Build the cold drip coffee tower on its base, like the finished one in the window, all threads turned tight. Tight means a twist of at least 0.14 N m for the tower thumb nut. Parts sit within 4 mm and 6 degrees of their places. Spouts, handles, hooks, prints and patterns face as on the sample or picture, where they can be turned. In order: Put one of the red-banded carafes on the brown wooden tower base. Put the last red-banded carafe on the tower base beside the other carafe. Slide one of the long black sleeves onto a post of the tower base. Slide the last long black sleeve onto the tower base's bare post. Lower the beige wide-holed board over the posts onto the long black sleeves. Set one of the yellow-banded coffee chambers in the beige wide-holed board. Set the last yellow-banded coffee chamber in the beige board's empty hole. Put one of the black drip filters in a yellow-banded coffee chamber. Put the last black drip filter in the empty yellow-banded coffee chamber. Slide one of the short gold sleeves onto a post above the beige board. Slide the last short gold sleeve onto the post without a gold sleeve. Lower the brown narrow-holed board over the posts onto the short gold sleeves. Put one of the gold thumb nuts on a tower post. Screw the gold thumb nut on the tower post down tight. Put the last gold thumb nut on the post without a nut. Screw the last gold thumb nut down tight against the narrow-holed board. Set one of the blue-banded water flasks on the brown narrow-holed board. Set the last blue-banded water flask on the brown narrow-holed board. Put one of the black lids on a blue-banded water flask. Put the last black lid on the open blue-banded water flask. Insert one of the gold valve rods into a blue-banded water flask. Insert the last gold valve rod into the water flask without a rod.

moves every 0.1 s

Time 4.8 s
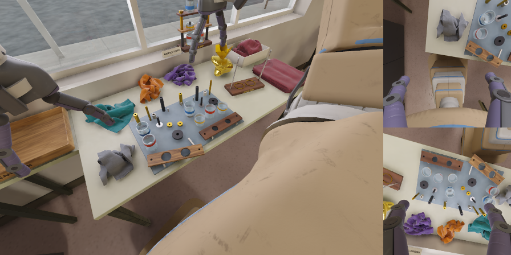C552 R516550366500600500430500429126t500426646i500574647e556481328 L447555285500600500570500571126t500575646i500426647e437484229 E454552

R500498498 L500499498
R500496498 L500496498
R500489498e498492501 L500489498e504490499
R500480498e498483501 L501480498e505480498
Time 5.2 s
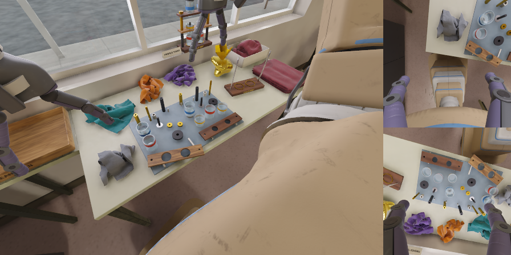C552 R516549366500600500430500429126t500426646i500574647e556482327 L447554285500600500570500571126t500575646i500426647e437484228 E454552

R500472498e497477500 L501474498e506474497
R501471498e495477499 L500472498e508475497
R500473499e495479500 L500473498e507476498
R500476499e497479501 L500476498e504477499
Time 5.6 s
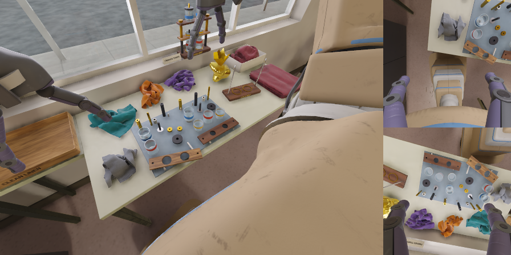C552 R514548367500600500430500429126t500426646i500574647e554482328 L446553286500600500570500571126t500575646i500426647e439483228 E454552

R500479498e500480502 L499480499e502478500
R500486498e502483504 L500485499e500481500
L500493498e500490500
hold
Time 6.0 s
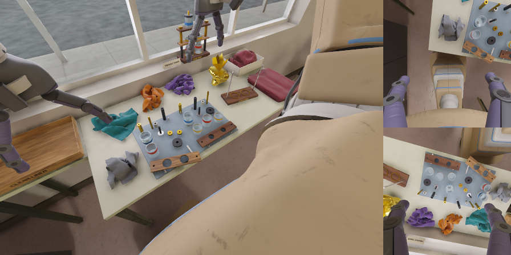C552 R514551367500600500430500429126t500426646i500574647e554481330 L445556287500600499570500571126t500575646i500426647e438481228 E454552

hold
hold
hold
R499499500501501501500 L493500497501500501500t500493500i500507500
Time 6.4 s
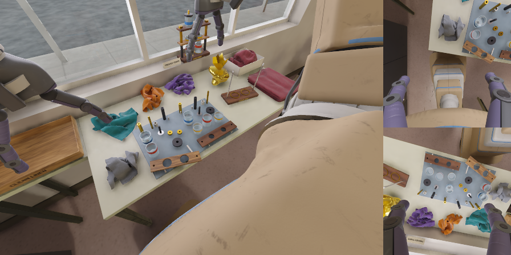C552 R514550367500600500430500429126t500426646i500574647e554481329 L445555287500600500570500571126t500574646i500426647e438481227 E454552

R497500502502502502500 L483502495503500502500t500488500i500512500
R495502504504503504500 L470505493504500504500t500489500i500512500
R493504506505504505500 L460507491505500505500t500491500i500511500
R492505507506504505500 L455508490505500506500t500493500i500511500
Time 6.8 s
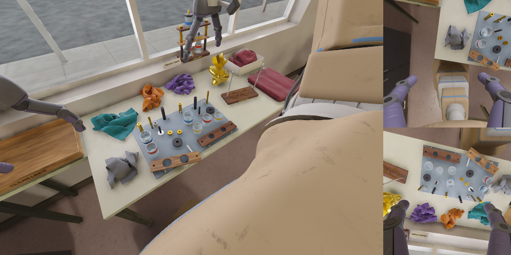C552 R511552370495600505426500432126t500426646i500574647e557483331 L431558285494600506570500571103t500561646i500441647e431481223 E454552

R492506508506504505500 L454508490506500506500t500494500i500511500
R492506508506505505500 L454508490506500506500t500495500i500511500
R492505508506505505500 L454508490506500506500t500494500i500511500
R492505507506505505500 L453508490506500506500t500493500i500511500
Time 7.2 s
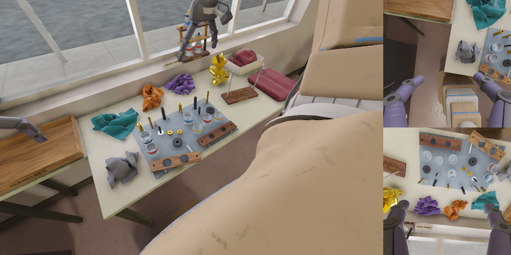C552 R508555375489598514422500437126t500426646i500574647e561486333 L411562282486598514570500571083t500553646i500454647e420481216 E454552

R492505507506504505500 L454508490506500506500t500492500i500504500
R492505508506504505500 L454508490506500506500t500492500i500504500
R492505508506505505500 L455508490506500506500t500492500
R492506507506505504500 L454508490506500507500t500501500i500506500e474514487
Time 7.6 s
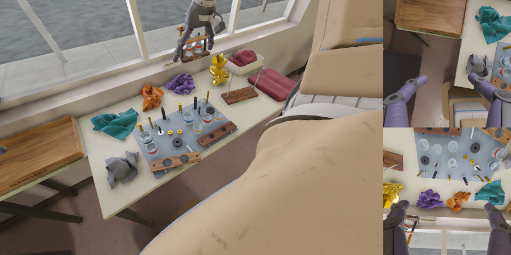C552 R504558379483596523418500443126t500426646i500574647e563489335 L392566279479595522570499571068t500543646i500459647e410483209 E454552

R492506507507504504500 L454508491506500507500t500490499i500523496e470520487
R491505508507504504500 L454508491506500506500t500498499i500503499e470523486
R492505508506504505500 L456508490505500506500t500483498i500516497e475521486
R494503505505504504500 L465506492504499505500t500501500i500488501
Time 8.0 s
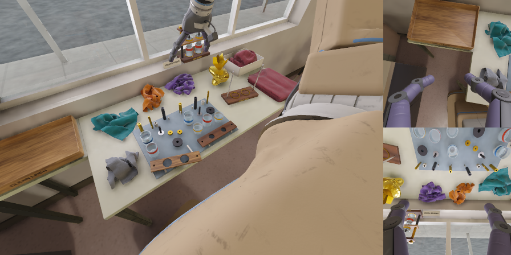C552 R501561383480592533415500448126t500426646i500574647e564491337 L373570276471591529570500571045t500534645i500473645e399491202 E454552

R497502503 L477504494503499504500
R499500501502501501500 L488501497
hold
hold
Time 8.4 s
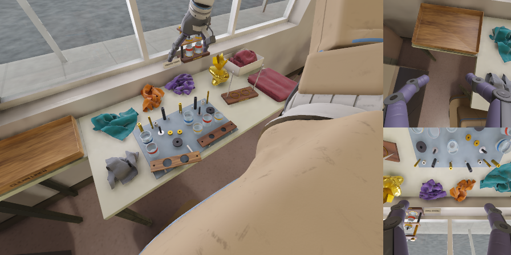C552 R500562384479591535414500449126t500426646i500574647e565492338 L368571275469590531570500571063t500540646i500461646e396494200 E454552

Lt500501500
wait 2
R501498498 L501498498
R501497497 L501497497
hold
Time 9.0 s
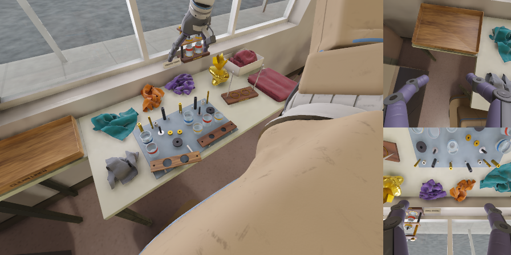C552 R500561384479591535414500449126t500426646i500574647e565492337 L369570275469590531570500571064t500541646i500460646e396493200 E454552

hold
hold
hold
L501499499 B500497499
B500492497
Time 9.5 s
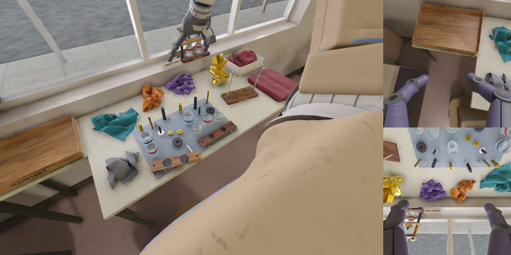C552 R500561383479591535414500449126t500426646i500574647e565492338 L369570275469590531570500572064t500541646i500460646e396493200 E454552

B501486495
B501479493
B502472491
B502467489
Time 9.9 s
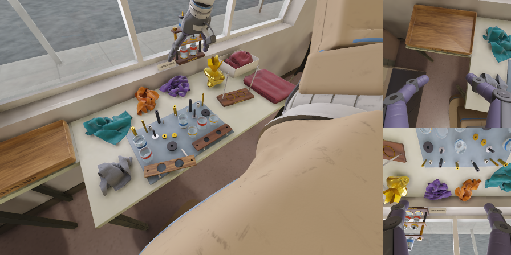C552 R500561384479591535414500449126t500426646i500574647e565492338 L369570275469590531570500571064t500541646i500460646e397493201 E454552

B502462486
B502455484
B502449483
B502445482
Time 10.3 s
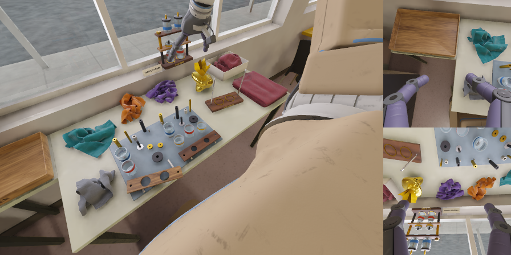C552 R500561383479591535414500449126t500426646i500574647e565492338 L369570275469590531570500571064t500541646i500460646e397493201 E454552

B502441480
B502438478
B502433477
B503432476
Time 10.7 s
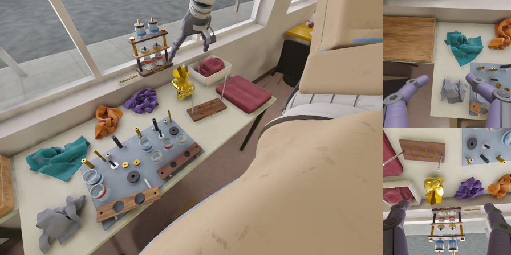C552 R500561383479591535414500449126t500426646i500574647e565492337 L369570275469590531570500571064t500541646i500460646e396493200 E454552

B503428475
B503426474
B502424474
B502423473
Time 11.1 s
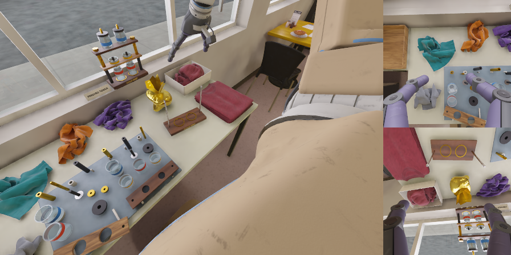C552 R500561383479591535414500449126t500426646i500574647e565492337 L369570275469590531570500571064t500541646i500460646e397493200 E454552

B503423473
B503424474
B503424474
B502427475
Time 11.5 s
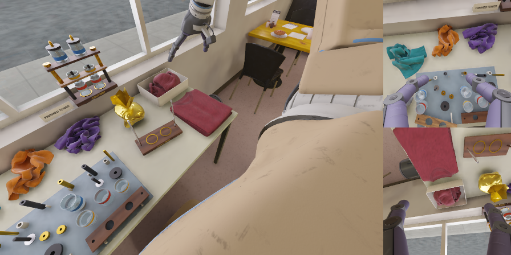C552 R500561383479591535414500449126t500426646i500574647e565492337 L369570275469590530570500571064t500541646i500460646e396493200 E454552

B502427475
B503430476
B503432477
B502437478
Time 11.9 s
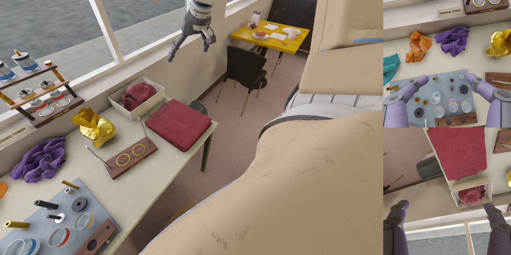C552 R500561383479591535414499449126t500426646i500574647e565492337 L369570275468590530570500571064t500541646i500460646e396493200 E454552

B502440479
B502444481
B502450483
B502454484
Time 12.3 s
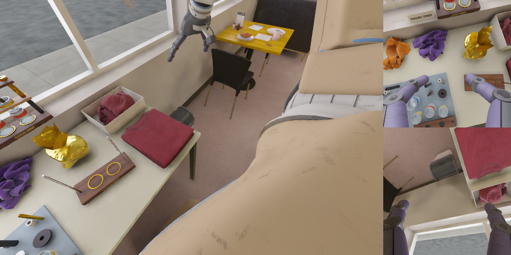C552 R500561383479591535414500449126t500426646i500574647e565492337 L369570274469590530570500572064t500541646i500460646e396493200 E454552

B502461486
B502466488
B501473491
B501479493
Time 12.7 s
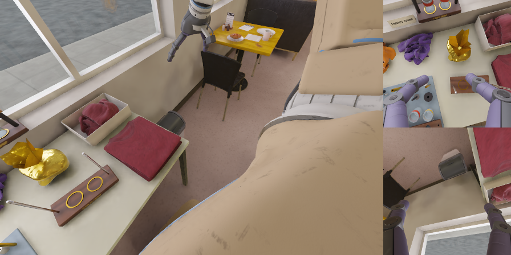C552 R500561383479591535414500449126t500426646i500574647e564492337 L368570274469590530570500572064t500541646i500460646e396493199 E454552

B501485495
B501491497
hold
hold
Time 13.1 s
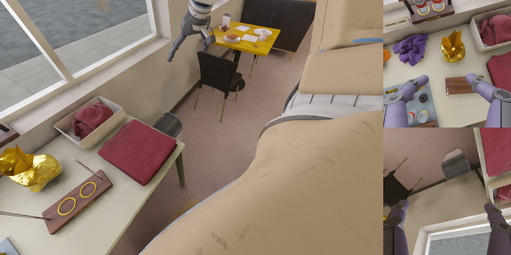C552 R500561383479591535414500449126t500426646i500574647e564492337 L368570274469590530570500572064t500541646i500460646e396493199 E454552

hold
hold
hold
E504500
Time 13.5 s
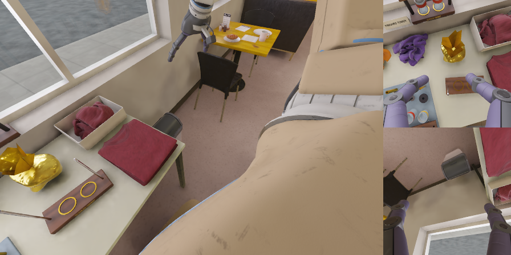C552 R500561383479591535414500449126t500426646i500574647e565492337 L369570275469590531570500571064t500541646i500460646e396493200 E454552

E521499
L500499498 E548498
E580496
E612494
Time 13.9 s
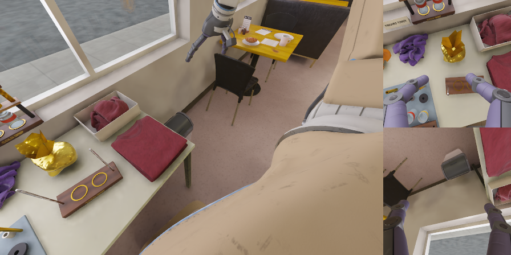C552 R524561382485591538407500463126t500426646i500574647e581492326 L377570295474590535580500560064t500541646i500460646e393493217 E463552

E636493
E654492
E661492
E658493
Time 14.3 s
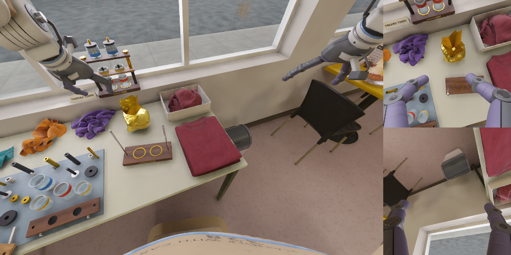C550 R606562342509591540403500523126t500426646i500574647e621492264 L436571354498590544600500503064t500541646i500460646e404494281 E498550

E645493
E624494
E594495
E558497
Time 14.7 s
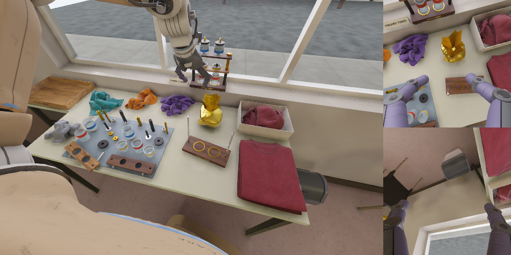C548 R649562269529591529430500571126t500426646i500574647e621493195 L512572370522590538586500450064t500541646i500460646e446495325 E530548

hold
hold
hold
hold
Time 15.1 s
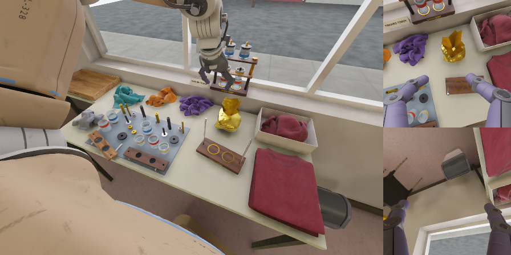C548 R653563254532591526437500578126t500426646i500574647e616493183 L526572368526590536581500441064t500541646i500460646e456495330 E536548

hold
hold
L493501502500499500500
L486504505500497500500
L475509509499495500500e485511510
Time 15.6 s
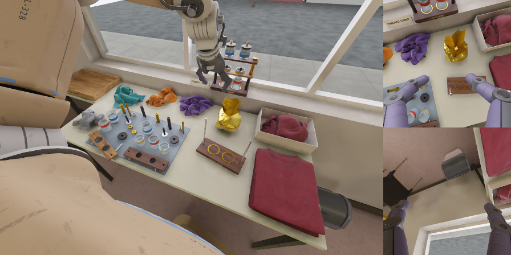C548 R653563254532591526437500578126t500426646i500574647e616493183 L522573370525590536582500443064t500541646i500460646e454495331 E536548

L466513512499493500500e478515512
L457516516499491500500e473517512
L451519517499490501500e468521512
L448520516499489501500e466522510
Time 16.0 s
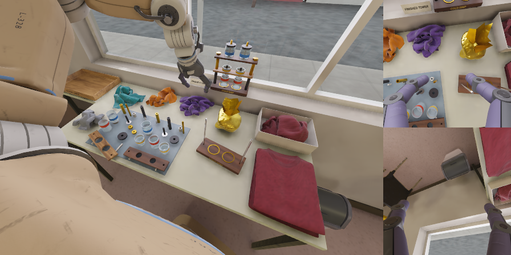C548 R653563254532591526437500578126t500426646i500574647e617493183 L504581376519591537589500455064t500541646i500460646e442502336 E536548

L448519515499489501500e467518505
L447519514499489501500e467519503
L448519513499489501500e466523502
L446520512499489501500
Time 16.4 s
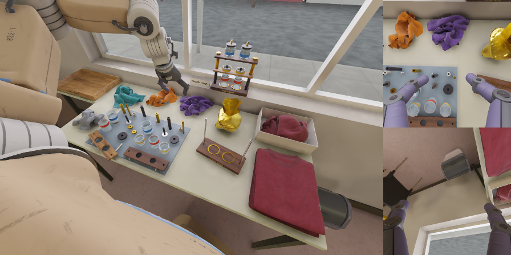C548 R653562254532591526437500578126t500426646i500574647e617493183 L483589383513591538595500469064t500541646i500460646e427511337 E536548

L446519510499489501500
L447518508500490501500
L447518508500489500500
L446519507499489500500
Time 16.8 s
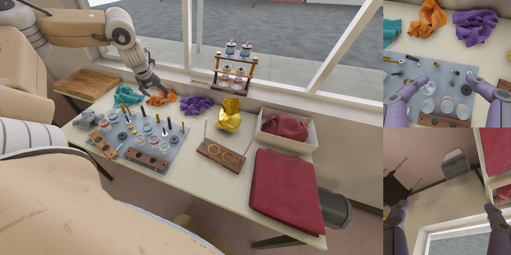C548 R653562254532591526437500578126t500426646i500574647e617493183 L460598387507592539599499484064t500541646i500460646e412520334 E536548

L446519505499490500500
L446519504499490501500
L447518502499489501500
L447518501499489501500
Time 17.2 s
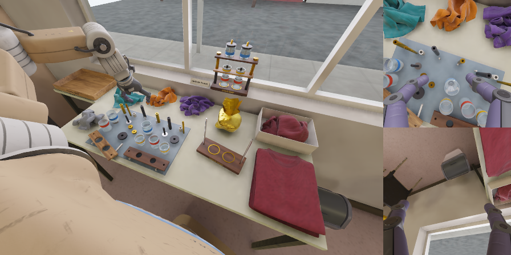C548 R653562254532591526437500578126t500426646i500574647e617493183 L438606389501593537600500499064t500541646i500460646e401529328 E536548

L446518500500489500500
L445519498500489500500
L446518497499490500500
L446518496499490501500
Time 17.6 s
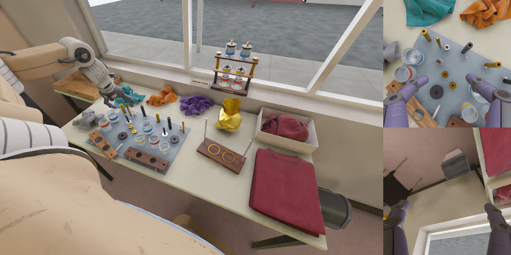C548 R653562254532591526437500578126t500426646i500574647e617493183 L415615388496593535599499514064t500541646i500460646e391538320 E536548

L446518495499489501500
L450517494500489501500e490506488
L453516493500490500500
L459514493500492500500
